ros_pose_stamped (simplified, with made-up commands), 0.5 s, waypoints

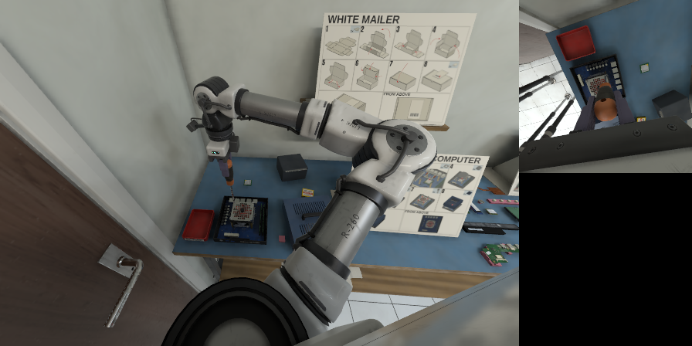R 656 -37 248, 0 -1 -100, 92 -39 0, 31. Base. Head -16 45. Camera 248 -23 621, 68 -20 -71, -28 -96 0
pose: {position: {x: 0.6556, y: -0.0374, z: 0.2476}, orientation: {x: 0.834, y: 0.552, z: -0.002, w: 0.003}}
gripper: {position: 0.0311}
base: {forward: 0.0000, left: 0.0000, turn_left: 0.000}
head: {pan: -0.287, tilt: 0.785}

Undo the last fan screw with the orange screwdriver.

pose: {position: {x: 0.6559, y: -0.0403, z: 0.2482}, orientation: {x: 1.000, y: -0.003, z: 0.000, w: 0.004}}
gripper: {position: 0.0215}
head: {pan: -0.285, tilt: 0.785}
